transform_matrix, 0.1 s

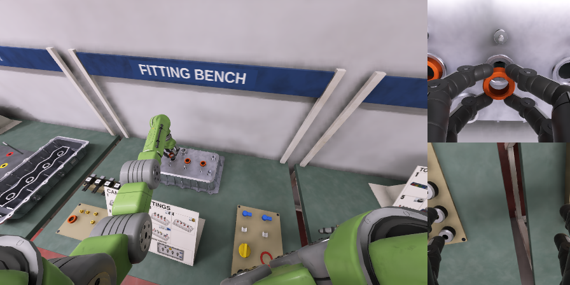R 147 -494 167, 0 0 -100, 42 91 0, 126, tips 18 -74 147, 18 74 147, -18 74 147, -18 -74 147. L 656 219 109, 0 0 -100, 27 96 0, 12, tips 19 14 146, 18 -14 146, -18 -14 146, -18 14 146. Base. Head -4 48. Camera 112 -5 813, 66 -4 -75, -7 -100 0
right matrix: -0.905 0.425 0.000 0.147 0.425 0.905 -0.004 -0.494 -0.002 -0.003 -1.000 0.167; gripper: 0.126; thumb: 0.018 -0.074 0.147; index: 0.018 0.074 0.147; middle: -0.018 0.074 0.147; ring: -0.018 -0.074 0.147
left matrix: -0.963 0.271 0.004 0.656 0.271 0.963 0.004 0.219 -0.003 0.005 -1.000 0.109; gripper: 0.012; thumb: 0.019 0.014 0.146; index: 0.018 -0.014 0.146; middle: -0.018 -0.014 0.146; ring: -0.018 0.014 0.146
base: 0.000 0.000 0.000
head: -0.066 0.841

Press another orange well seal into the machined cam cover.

right matrix: -0.905 0.424 0.001 0.147 0.424 0.905 -0.004 -0.494 -0.002 -0.004 -1.000 0.167
left matrix: -0.963 0.270 0.004 0.657 0.270 0.963 0.004 0.220 -0.003 0.005 -1.000 0.110; gripper: 0.000; thumb: 0.018 0.009 0.143; index: 0.019 -0.003 0.142; middle: -0.017 -0.003 0.142; ring: -0.017 0.002 0.142
